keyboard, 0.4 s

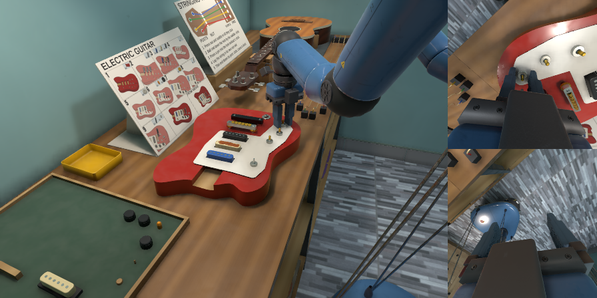R 474 410 960, 0 100 0, 74 0 67, 94. L 154 463 836, 0 100 0, -93 0 -38, 27. Base. Camera 529, -2 55 83, 100 4 0

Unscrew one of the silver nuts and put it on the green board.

L> x27
